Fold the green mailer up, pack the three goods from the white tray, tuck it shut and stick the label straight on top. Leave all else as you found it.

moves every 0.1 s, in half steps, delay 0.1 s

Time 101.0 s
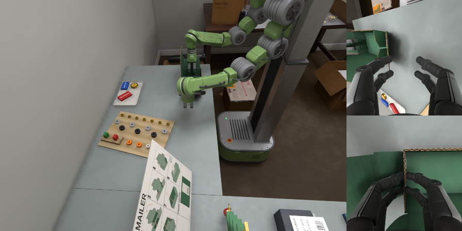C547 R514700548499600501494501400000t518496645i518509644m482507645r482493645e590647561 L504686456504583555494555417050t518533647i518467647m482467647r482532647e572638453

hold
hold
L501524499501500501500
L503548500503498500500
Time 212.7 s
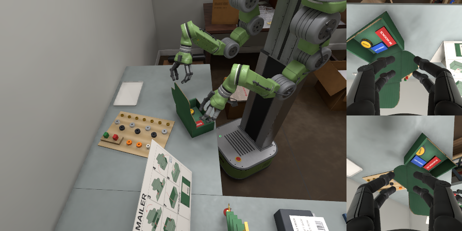C547 R493658468477590464585500447039t519472647i518528646m482528646r482472646e567642515 L520660402455589506483499401039t519528647i518472646m482472647r482528646e606645424

hold
hold
R501498501
R491500489504496498500 L487500499500504497500
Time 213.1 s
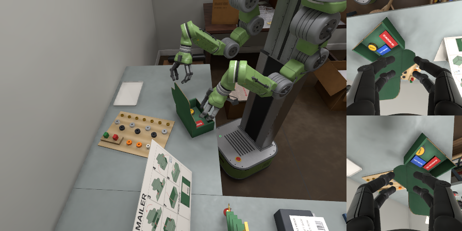C547 R493658467477590464585500447039t519472647i518528646m482528646r482472646e567642516 L521658402459591509479500402039t519528647i518472646m482472647r482528646e605644423

R473502470507486495500 L460502502498516493500
R462506458508478494500 L442506502497522489500
R459512459511478494500 L441512504497522489500
R473522470508484497500 L456522504497518492500
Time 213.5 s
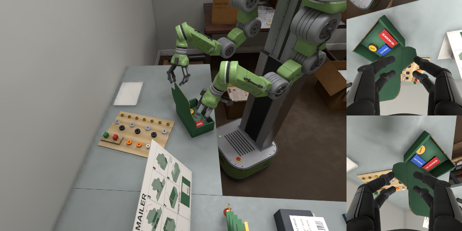C547 R487660461485593467590500457039t519472647i518528646m482528646r482472646e556638509 L512660402466593512468500405039t519528647i518472646m482472647r482528646e593639420

R491534486e485520490 L480534504e481496497
R504544498 L500542503
R507546504 L507546504500500503500
R504536501500500500500 L506538502
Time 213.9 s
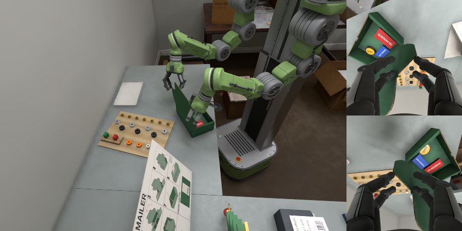C547 R484668458487594469592500462040t519472647i518528646m482528646r482472646e555643509 L507668402469594513462500408040t519528647i518472646m482472647r482528646e593641420

R500518500 L500520500
L499506499
R501500501
hold
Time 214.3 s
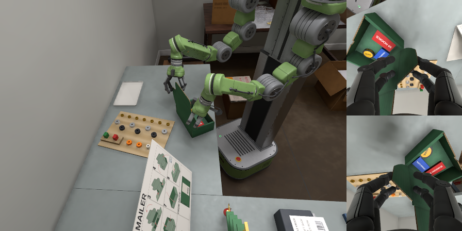C547 R484672458488594469592499462040t519472647i518528646m482528646r482472646e556644509 L507672402469594513462500408040t519528647i518472646m482472647r482528646e593642420

hold
R503498500i500495500m500495500r500505500 L504498504t500494500i500505500r500495500
R505498497i500489500m500489500r500510500 L503498505t500499500i500511500r500489500
R508498497i500489500m500489500r500511500 L502498507i500511500r500488500
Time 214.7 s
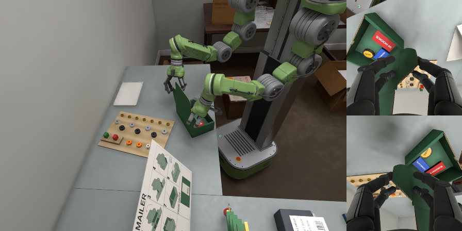C547 R485672458487594469592500462038t519472647i518526646m482526646r482474646e556644509 L508672403469594513462500408036t519526647i518474646m482472647r482526646e594642420

R508498497t500502499i500496500m500499500r500505500 L502498507t500498500i500502500m500502500r500498500
R507498498t500517495i500486494m500485494r500515494 L503498508t500485496i500512495m500519495r500488495
R507500498500502500500t500530488i500470483m500468483r500530483 L503498508500498500500t500472489i500528484m500536484r500472484
R508498497500514500500t500536482i500460473m500457472r500539473 L505498510500486500500t500465482i500541473m500547472r500459473
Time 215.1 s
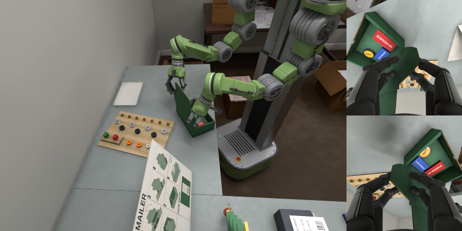C547 R486672457487594469592500462020t519477645i518513644m482518645r482487644e557644509 L508672404469594513462500408020t519521646i518485644m482478646r482515644e594643421

R511498497500528500500t500526486i500472480m500466478r500528480 L508498509500472500500t500472484i500530479m500537477r500470479
R514498499499534501500t500523488i500474483m500466479r500530480 L509498508500464500500t500480489i500520487m500532481r500473482
R516498500500536500500t500522489i500473483m500467480r500531480 L508498509500462500500t500481489
R514498499500536500500i500472482 L508500509499462499500i500521486
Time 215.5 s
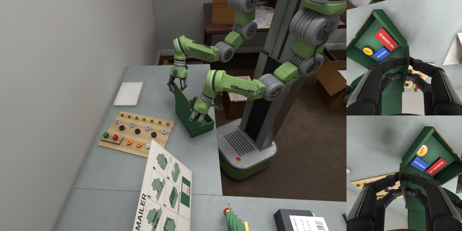C547 R488672457481594471583499444000t519490642i518502639m482508641r482495640e561645510 L509672406467594507480501402000t518510642i518497638m482487642r482506640e597645423

R511500499501536501500i500472480r500532478 L506500508499464499500i500522485m500532482r500472481
R510498498501534501500t500520489i500474481m500470481r500529480 L505498507500462500500
R511498499500534500500t500518490i500476483m500473483r500527482 L505498507499460501500t501483490i500523484r500471479
R511500499500536500500t500517492i500478485m500475486r500525485 L505498507497460500500
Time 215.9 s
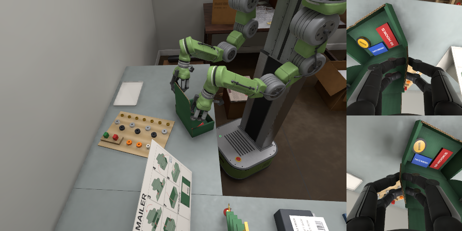C547 R490671456474594478566500425000t518489643i518502640m482508642r482495641e564645510 L510672408466594499505501400000t518510642i518497639m482486642r482507641e599646425

R511500499500536500500t500515493i500479486m500477487r500524486 L505498507499462499500
R508498499500536500500i500480487m500478488r500524485 L506498505500462500500i500524483m500532482r500470478
R507498501501534499500t500514494i500481488m500480490r500521487 L504498504500462500500
R506498500500522500500t500512494i500483489m500482491r500520488 L503500503499474499500i500525482m500523488
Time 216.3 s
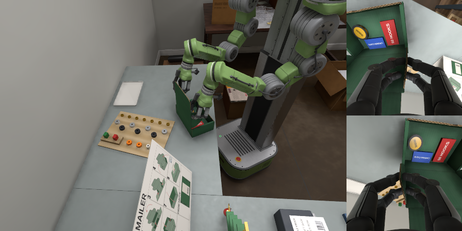C547 R491672456470594485544499410000t518489644i518502640m482508643r482495641e565644509 L511672409467594490531501405000t518510642i518497639m482492640r482505640e599647427

Rt500511495i500484490m500483493r500519489 Lt501484491m500522489
Rt501509496i500485491m500485494r500517491 Li500525481
Rt501508496i500487492m500486495r500516491
Rt501508496m500487495r500515491 Lm500521490
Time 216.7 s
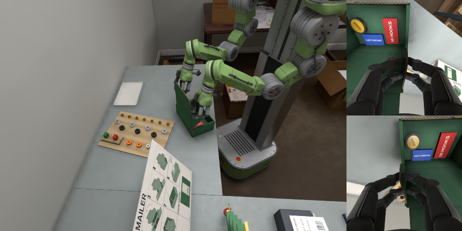C547 R492671456469594486538500408000t518488644i518502640m482509643r482496641e565644509 L511672409469594487538500407000t518510642i518497639m482492640r482505640e599647427

Rt501510495i500484490m500484493r500518489 L503498500
R501500501t501521488i500473478m500470482r500530477 L501498501i500526480r500471478
R503500500t501523486i500471475m500468479r500532474 L500498503
R504498498i500471475m500468480 L499500504
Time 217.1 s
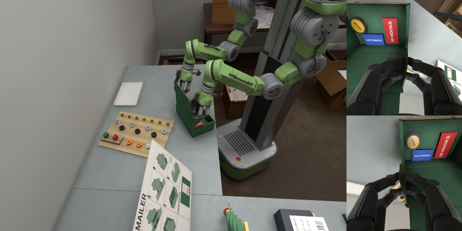C547 R492672456469594487538500408000t518489644i518502640m482508643r482495641e565644509 L511672409469594487538500407000t518510642i518497639m482492640r482505640e599647427

R505500497501502501500t500522487i500470475m500469481r500533473 L500500506499498501500t501484492i500526479m500520491r500471477
R514504499496508510500 L510504509495492512500
R524508503490514520500m500470482 L522508514491486522500m499518492r500470476
R532512507487516526500 L527512518490484529500
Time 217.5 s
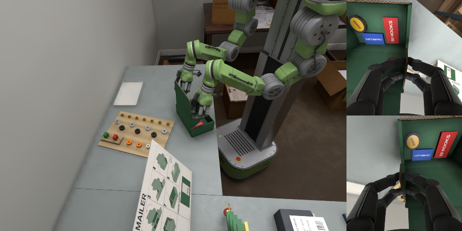C547 R493672455464592486534500406000t518489644i518502640m482508643r482495641e570647512 L512673410464592484542500409000t518510642i518497639m482493641r482506640e605650429

R533514508485514529500 L528514517491486532500i500527478r500469475
R530518508485508532500 L526516515488492532500
R527520508486502533500t501521488i500470474m500471483r500534472 L525518514486496533500m499517493
R526524510486500533500 L525520514488498535500
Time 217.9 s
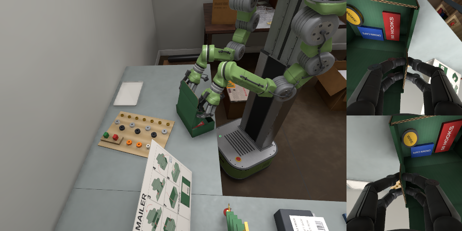C547 R499675457443580481527497404000t518489644i518502640m482507643r482495641e583652525 L517675413447580473548503412000t518510642i518497639m482493641r482506640e624656430

R526526510486500533500 L525524511488498535500
R523528510486500533500 L523526510485500535500t501485492i499527477m499516494r499469474
R522528509488498535500r500535470 L520526510484502534500
R519528509491494535500 L517526507483506531500
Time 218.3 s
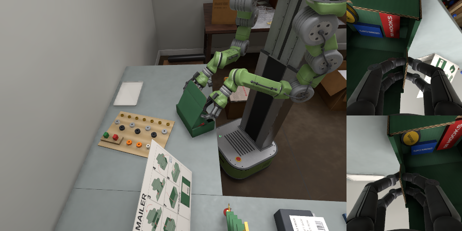C547 R503679459425561474529494404000t518489644i518502640m482507643r482495641e592653541 L521679415428561466547505412000t518510642i518497639m482493641r482506640e643656427

R515526508493490532500 L516524506482508527500
R510516504498494520500t500521489i500469473m499472484 L510516504488506516500m499515494r499468473
L503506503
Rt500519490i500468472m499473485 Li499528476m499514495r499468472
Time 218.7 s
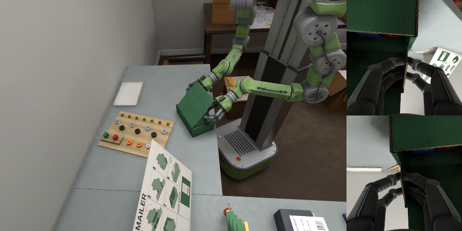C547 R505683460417546468534496406000t518490643i518502640m482506643r482494641e594652548 L524683416418546464542504409000t518510642i518497639m482493641r482506640e651655425

R500504500501498501500 Li499528476m499514495r499468472
Li499528476m499514496r499468472
Li499528475m499514495
Ri500468471m499474485r500536469 Lt501489495i499523483m499510497r499474480
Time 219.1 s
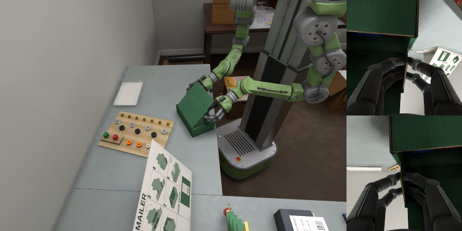C547 R505683460417545468534496406000t518490644i518502640m482506643r482494641e594652548 L524683416418546464542504409000t518510642i518497639m482493641r482506640e651655425

L501502501t500496498i500509495m500504499r500490494
L501500501t500501500i500500501m500499500r500500501
L501500501t500501500i500499500r500501500
Ri500467470r500536468 L503500503t500501500i500499500m500498500r500501500
L504498501t500502499i500498499m500497500r500501499
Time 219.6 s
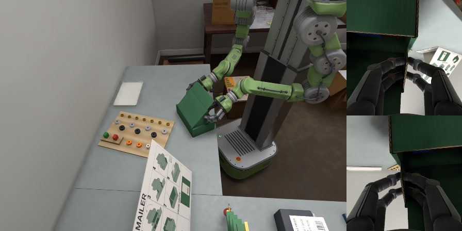C547 R505683460417545468534496406000t518490644i518502640m482506643r482494641e594652548 L524683416419546464542504409001t518512643i518495640m482492641r482509642e651655424

L509496502t500503500i500497500m500496501r500502500
Rt501518490m499475486r500537467 L529482515496502499500i500497500r500502499
L554468529488506495500t500501500i500498500m500498500
L557462535472516489500t500501500i500497501m500497500r500502500
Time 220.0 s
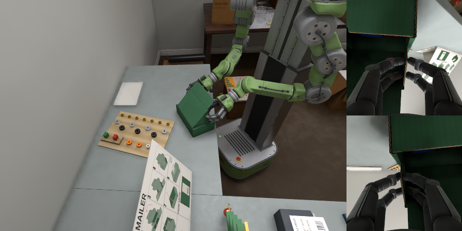C547 R505683460417545468534496406000t519490644i518502640m482506643r482494641e594652548 L529680418419546464541501409006t518515643i518492640m482489642r482512642e655652419

L548464537456526483500t500502501i500495502m500496501r500503502
L539468537448528478500t500505503i500491505m500493504r500507504
Rt500518491i500467469m499475487 L535470536446528476500t500506503i500490505m500492504r500508504
L529470534448530478500t500505502i500491504m500493503r500507503
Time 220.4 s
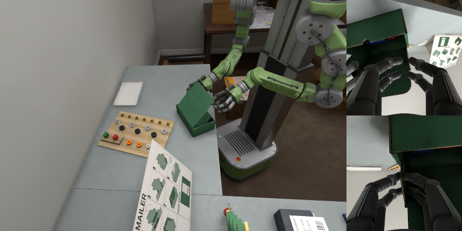C547 R505683460417545468534496406000t519490644i518502640m482506643r482494641e594652548 L539673426418545464522467408016t518518645i518486643m482484644r482516644e654648406

L522468530449530476500t500504501i500493503r500505502
L505466521450530475500m500497501
L489466512450532472500r500502501
Ri500467468m499476488r500537466 L481464507451532470500
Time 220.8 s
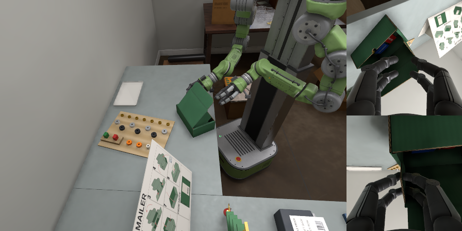C547 R505683460417545468534496406000t518490644i518502640m482506643r482494641e594652548 L542666432419547466493434425028t518522646i518478646m482478646r482521646e650647404

L479464505453532472500i500499500r500501500
L478462504453532472500r500501500e480506538
Rt500517491i500466467m499476487r500537464 L476466503454532470500e473508540
L470480498464528471500
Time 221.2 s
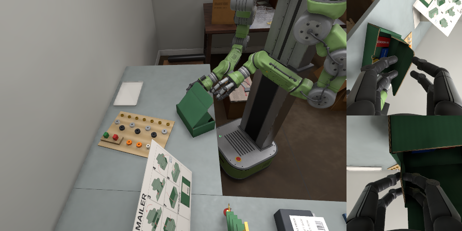C547 R505683460417545468534495406000t518490644i518502640m482507643r482494641e594652548 L538658433422553467462418457029t518523646i518477646m482478647r482522646e646648412

Rr500537465 L466500494476520473500
L465516491489512479500
L470526489500504484500
L481518491
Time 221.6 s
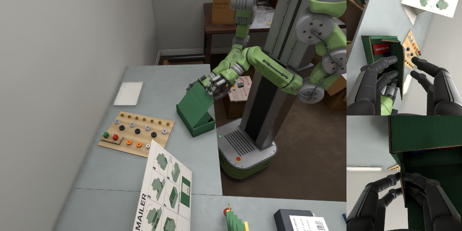C547 R505683460417545468534495406000t518490644i518502640m482506643r482494641e594652548 L531659431428562469443422475030t518523646i518477646m482478647r482523646e640649421

hold
L501502499
hold
R501502501t500513494i500472476m499482491r500531475 Lt501498500i500503500m500503500r500498500
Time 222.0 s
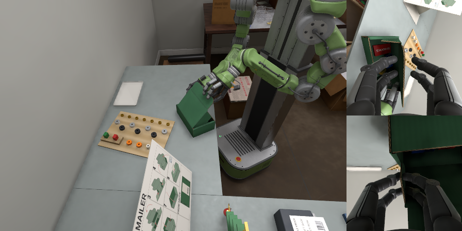C547 R505683460417545468534495406000t518490644i518502640m482506643r482494641e594652548 L529661431429564469442423474030t518523646i518477646m482478647r482523646e639650422

Rt500504498i500489493m500493497r500512493 Lt501496500i500505500m500505500r500495500
R504502501t500499500i500500501m500500501r500500501
R504500501t500499500i500501500m500501500r500499500 Lt500496500i500505500m500505500r500495500
R503500503t500499500i500501500m500502500r500499500 Lt500496500i500505500m500505500r500495500
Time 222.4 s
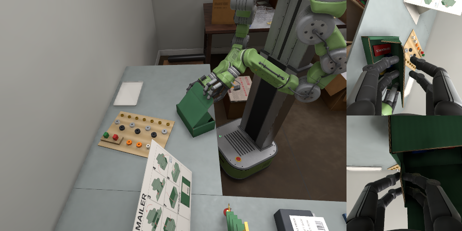C547 R506683460417545468534496406000t518488644i518504641m482508644r482492642e594652548 L529661431429564469442423474021t519519646i518482646m482482647r482518646e639650422

R503500503t500498499i500502499m500502499r500499499 Lt500496500i500505500m500505500r500495500
R504500501t500494500i500508501m500508500r500494500 Lt500496500i500505500m500505500r500495500
R504498501t500486501i500520504m500517502r500483503 Lt500496500i500505500m500505500r500495500
R507494504t500481502i500525505m500522503r500476504 Lt500496500i500505500m500505500r500501500
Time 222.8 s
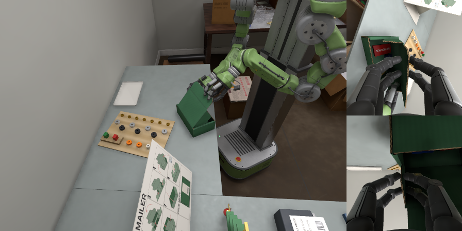C547 R507683461417546468534497406014t518482644i518511642m482515644r482486643e594651549 L529661431429564469442423474011t519514646i518487647m482488647r482513647e639650422

R532480515t500479502i500527505m500524503r500475504 Lt500496500i500505500m500505500
R551466530503500497500t500479502i500524503m500522502r500477502 Lt500501500i500505500m500505500r500502500
R528466559512504489500t500484501i500520502m500519501r500482501 Li500505500m500505500
R489474581520508480500i500513500m500512500e552486501 Lt500497499i500503499m500503499r500496499
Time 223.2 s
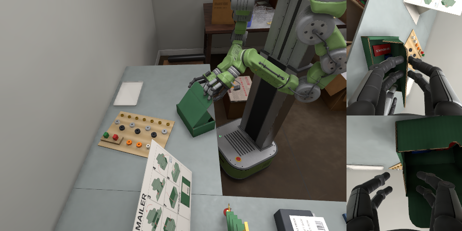C547 R513677468418550470534499406069t518456647i518541647m482541647r482458647e595647557 L529661431429564469442423474005t519514646i518493647m482493647r482515647e639650422

R461478586527510473500e569502452 Lt500491497i500509495m500509495r500488496
R446480575528508466500e543516407 Lt500486494i500515491m500515491r500482492
R436486539524504457500 Lt500487494i500516491m500516491r500482492
R426492502521500452500 Lr500484492
